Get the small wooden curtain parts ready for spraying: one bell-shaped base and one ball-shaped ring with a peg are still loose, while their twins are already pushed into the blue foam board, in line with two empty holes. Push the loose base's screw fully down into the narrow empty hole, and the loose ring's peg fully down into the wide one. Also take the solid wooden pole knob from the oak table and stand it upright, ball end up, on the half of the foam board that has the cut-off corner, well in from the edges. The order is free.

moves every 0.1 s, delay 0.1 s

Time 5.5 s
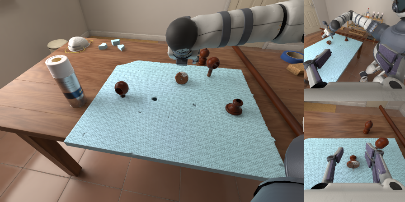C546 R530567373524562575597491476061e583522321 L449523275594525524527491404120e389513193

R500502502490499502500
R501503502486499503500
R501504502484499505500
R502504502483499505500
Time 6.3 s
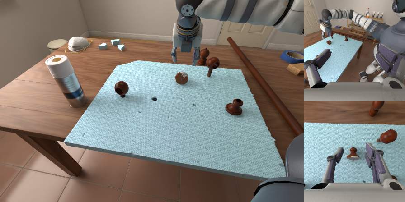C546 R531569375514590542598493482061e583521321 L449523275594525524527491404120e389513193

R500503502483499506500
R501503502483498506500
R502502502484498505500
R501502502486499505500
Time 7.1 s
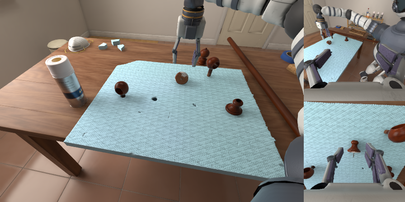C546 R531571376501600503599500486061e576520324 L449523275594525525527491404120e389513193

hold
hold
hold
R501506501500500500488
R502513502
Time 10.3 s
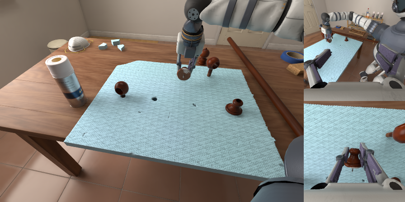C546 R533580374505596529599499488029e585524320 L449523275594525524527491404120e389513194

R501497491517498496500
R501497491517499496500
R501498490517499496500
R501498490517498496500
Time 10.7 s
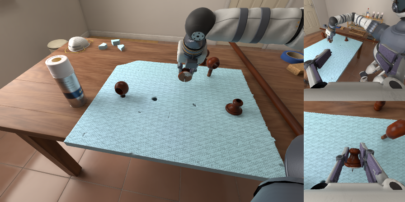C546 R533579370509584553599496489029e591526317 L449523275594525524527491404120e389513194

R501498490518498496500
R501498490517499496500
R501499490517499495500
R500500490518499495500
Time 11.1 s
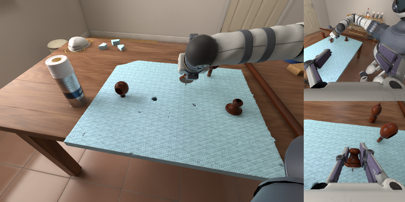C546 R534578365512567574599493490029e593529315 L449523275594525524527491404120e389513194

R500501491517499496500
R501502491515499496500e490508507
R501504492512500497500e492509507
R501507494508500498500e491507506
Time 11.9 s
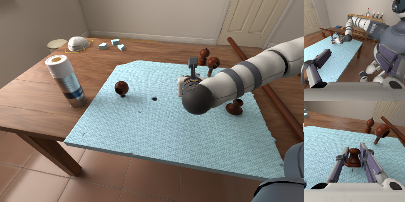C546 R534582360514541590599489489029e588533320 L449523275594525524527491404120e389513193

hold
hold
R500500500500500500525
hold
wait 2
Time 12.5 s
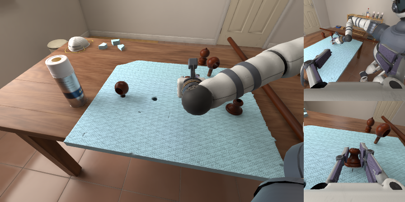C546 R534582360514541590599489489029e587533320 L449523275594525524527491404120e389513193

hold
hold
hold
hold
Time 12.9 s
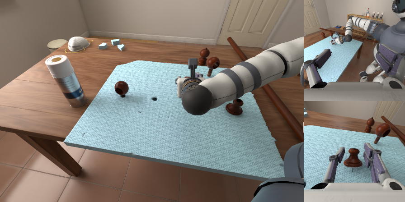C546 R534582360514541590599489489054e587533320 L449523275594525524527491404120e389513193

R500499500498500500500
R500499501495500501500
R500498501491500502500
R501497500487500502500
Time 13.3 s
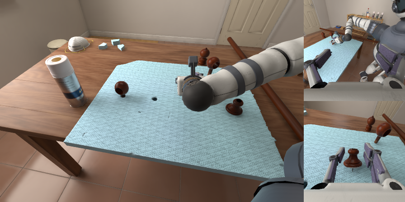C546 R534582360514546588599489490054e588533319 L449523275594525524527491404120e389513193

R500496500484500502500
R500496501483500503500
R500496500484500503500
R500496500484500503500
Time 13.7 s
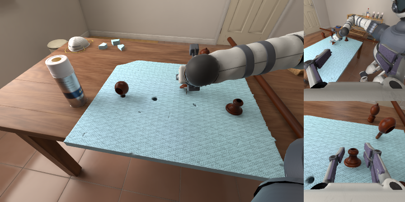C546 R534580360512566575599491492054e593531316 L449523275594525524527491404120e389513193

R500496500483500503500
R500495500483500503500
R500495500484500503500
R500495500484500503500
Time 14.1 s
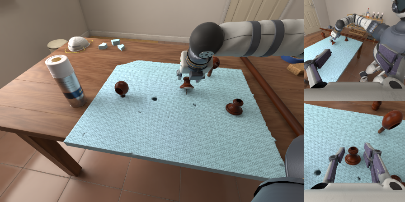C546 R534578360509582556600493494054e595529314 L449523275594525524527491404120e389513193

R500496500483500502500
R499495500483500502500
R500496500485500503500
R500496500486500503500
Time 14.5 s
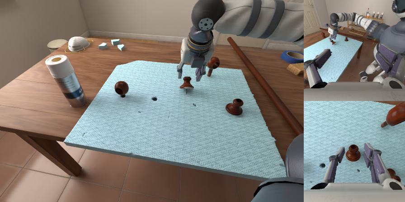C546 R534576360505594534600496496054e594526315 L449523275594525524527491404120e389513193

R500496500490500502500
R499497500494500501500
R500499500497500500500
hold
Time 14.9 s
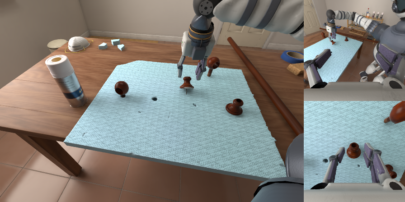C546 R534575360503598521600498496054e592525316 L449523275594525524527491404120e389513193

hold
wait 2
R500502501500499500495
R499505502500497500500
R499509504500495500500
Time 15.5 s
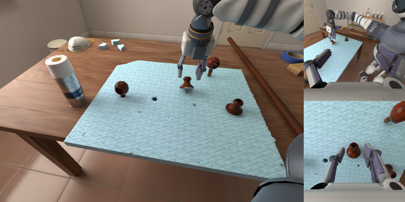C546 R534575360503598520600498497054e591525316 L449523275594525524527491404120e389513193

R499513505500494500500
R500514504
R501512502
R501507501
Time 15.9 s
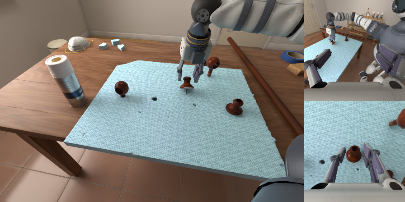C546 R534581362502598520600497504049e591526317 L449523275594525524527491404120e389513193

R500502500500500500500
hold
R500499500500500500460
R500500500500500500460
R500500500500500500460
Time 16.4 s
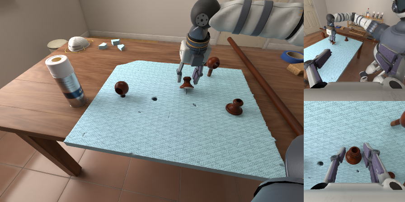C546 R534582362502598520600497504049e591526317 L449523275594525524527491404120e389513193

R500500500500500500460
R500500500500500500470
hold
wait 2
R500491499
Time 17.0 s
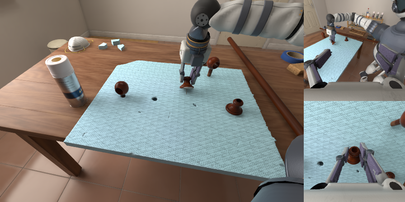C546 R534582362502598520600498504029e591526317 L449523275594525524527491404120e389513193

R501482498
R503479494502504498500
R504481491505508495500
R505486490507510492500
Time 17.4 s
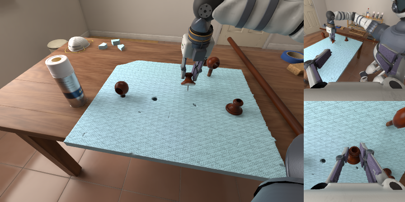C546 R534576361503598521600497501029e592525316 L449523275594525524527491404120e389513193

R505491490508512491500
R505494489510514492500
R505496489510514492500
R505498488510513492500
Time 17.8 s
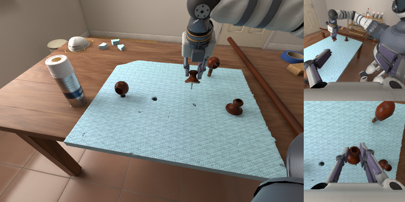C546 R537571356518593532598487483029e590522317 L449523275594525524527491404120e389513193

R506499488511513492500
R506499488512513492500
R505500488512512493500e484488506
R505501489512512493500e482483506
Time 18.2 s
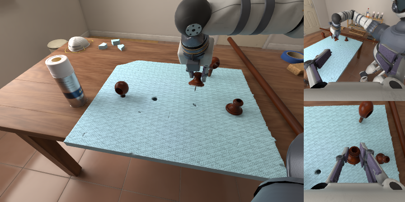C546 R539571351535584542590481461029e586520319 L449523275594525524527491404120e389513193

R505500489512511494500e479481505
R506500488513511494500e477478504
R506500488514511494500e472477504
R505499489514510495500e471481504
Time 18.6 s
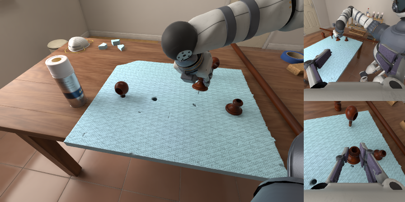C546 R541571346550570550581483443029e577512321 L449523275594525524527491404120e389513193

R504499490512509495500e471484504
R504501492509507496500e476489503
R502500494506504498500e484492501
R501500497503502499500
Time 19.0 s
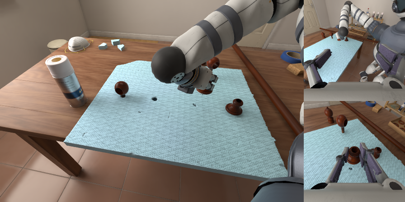C546 R544571342562556555571489431029e566505323 L449523275594525524527491404120e389513193

hold
hold
hold
hold
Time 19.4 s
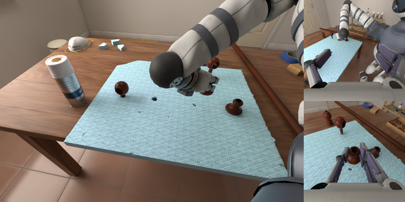C546 R544571341563554555570491429029e563505323 L449523275594525524527491404120e389513193

R495503496e489495500
R490506493e477490499
R486508491e470489499
R486511490500501500500e469493500
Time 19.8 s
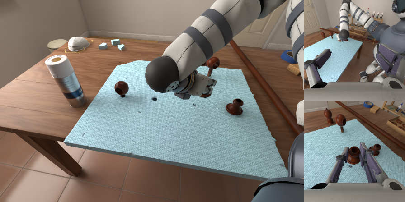C546 R541573339563554556570491429029e559502323 L449523275594525524527491404120e389512193

R490512493e475496500
R496512496e485499500
R499506499e493499499
R500502500500500501500
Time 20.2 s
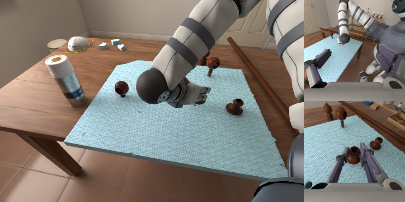C546 R538577336564554555570491429029e547500322 L449523275594525524527491404120e389512193

hold
hold
R500501500
R500503500e495499499
R500505500e491498498
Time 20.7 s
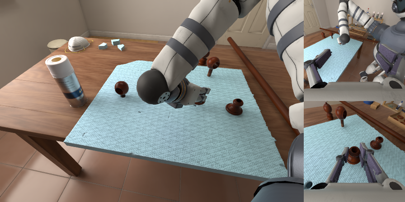C546 R538578336563554555570491429029e547501323 L449523275594525524527491404120e389513193

R500506500e491497498
R500506500e493500499
R500505500e496501500
R500506500
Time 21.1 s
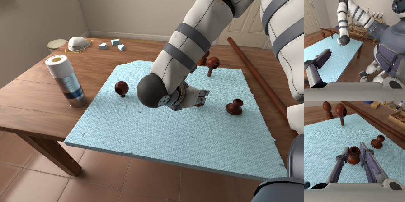C546 R538580337563554555570491429029e544500322 L449523275594525524527491404120e389513193

R500507500
R500507500
R500507500
R500506500
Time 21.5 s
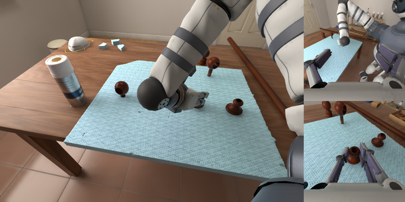C546 R538582336564554555570491429029e542501323 L449523275594525524527491404120e389513193

R500506500
R500505500
R500504500
R500503500
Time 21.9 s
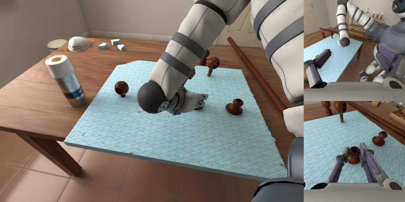C546 R538584336564554555570491429029e541502323 L449523275594525524527491404120e389513193

R500504501
R500504501
R500500500
hold
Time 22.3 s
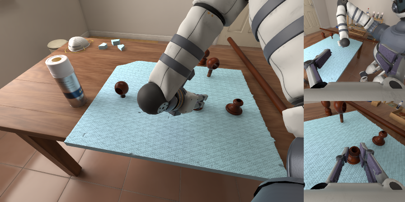C546 R538585336564553555569491429029e540503323 L449523275594525524527491404120e389513194

hold
hold
hold
hold
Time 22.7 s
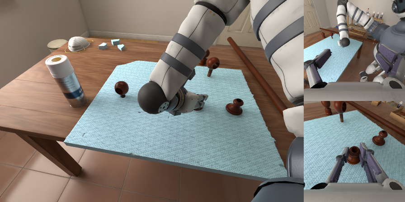C546 R538585336563554555570491429029e541503323 L449523275594525524527491404120e389513193

R500500500500500500524
hold
hold
hold
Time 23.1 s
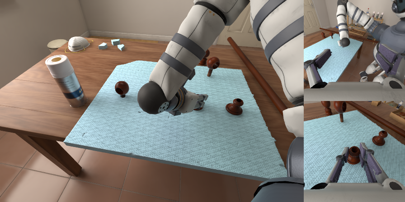C546 R538585336564554555570491429030e541503323 L449523275594525524527491404120e389513193

R500500501
hold
hold
hold
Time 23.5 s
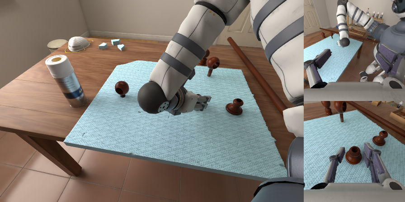C546 R538585336563554555570491429053e541503323 L449523275594525524527491404120e389513193

R500492500
R501483502
R504474511500503501500
R508470523501506501500
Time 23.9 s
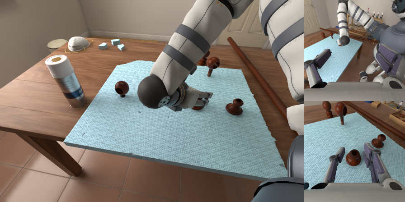C546 R538580337563554555569491429053e543500322 L449523275594525524527491404120e389513193

R512476537502510501500
R515486546502512502528
R517492550503513502500
R518494551503513502500
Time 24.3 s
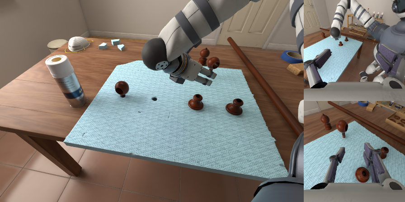C546 R543571354570556545557494418053e554496320 L449523275594525525527491404120e389513193

R516496548503512501500
R515496544504511501500
R511497534503508501500
R507498523502504501500
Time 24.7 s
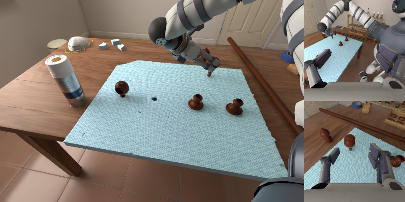C546 R550569374576556533541498409081e555501322 L449523275594525525527491404120e389513193

R503499511502501500500
hold
hold
hold
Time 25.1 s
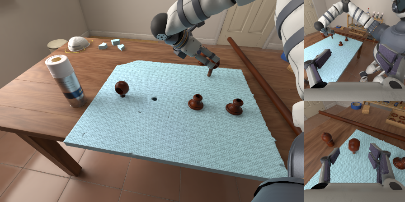C546 R551568378576556532539500408081e554503323 L449523275594525524527491404120e389513193

hold
R506506503500500500488
R513512506
R520517509501500500500
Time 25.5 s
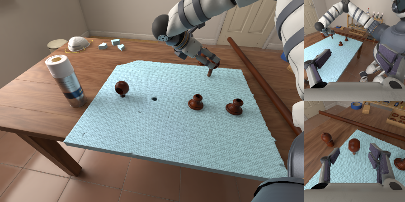C546 R553570379576556532539500408081e554503324 L449523275594525524527491404120e389513193

R524519510
R521516509
R516512507
R509507504
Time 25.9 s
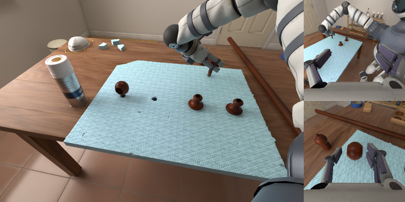C546 R562577383577556532539500408069e558507325 L449523275594525525527491404120e389513193

R503502501
hold
R500500500500500500460
R500500500500500500460
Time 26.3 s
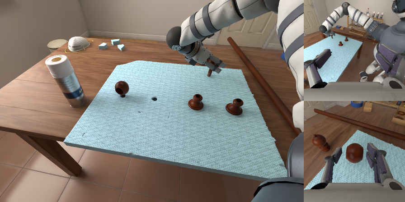C546 R564578383576556533539501408069e559508325 L449523275594525524527491404120e389513193

R499500500500500500460
hold
R500500500500500500460
R500500500500500500490
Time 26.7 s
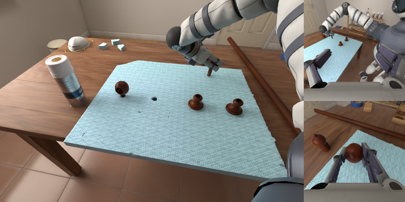C546 R563578383576556532539501408038e559508325 L449523275594525524527491404120e389513193

R500500500500500500490
R500500500500500500490
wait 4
R498493499
R494485497
R485480492500496500500
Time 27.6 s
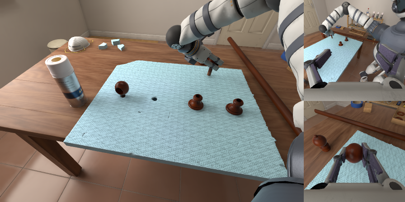C546 R563576383576556533539501408038e559508325 L449523275594525524527491404120e389513193

R476480486500492499500
R469486482500488499500
R464494481499485499500
R462499480499483499500
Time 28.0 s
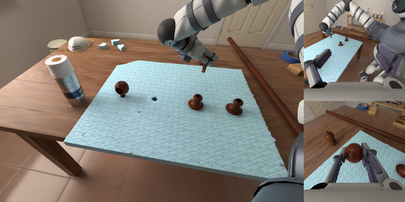C546 R552569377571555544552501415038e559501322 L449523275594525524527491404120e389513193

R462501479499483500500
R462502479500483500500
R462502479500483500500
R462502479499483500500
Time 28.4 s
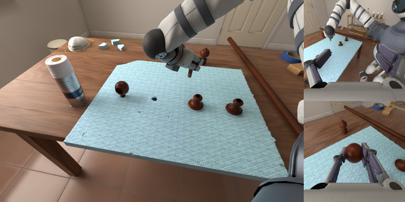C546 R535570367558554561572500431038e554497320 L449523275594525524527491404120e389513193

R461502478499483500500
R461503478499483500500
R461503479500483500500
R464502481500483500500
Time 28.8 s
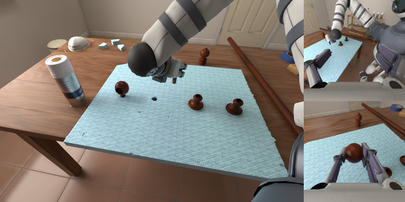C546 R519570358541554573587500451038e546494319 L449523275594525524527491404120e389513193

R467502482500485500500
R475502486499489500500
R483502491499492500500
R492501496
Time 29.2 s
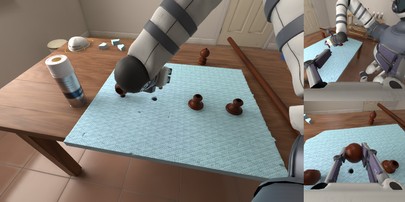C546 R507571351527554580595500468038e538493317 L449523275594525524527491404120e389513193

hold
hold
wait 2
R497503496
R495506492501500500500
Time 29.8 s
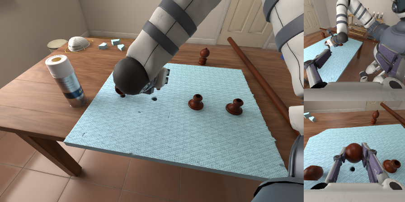C546 R505571350525554580596500471038e538493317 L449523275594525524527491404120e389513193

R494509489
R494511489500500501500
R496512493500500501500
R498511497
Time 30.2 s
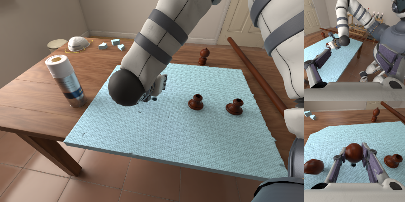C546 R503574346525553581596500471038e532495317 L449523275594525524527491404120e389513193

R499506499
hold
R500500500
hold
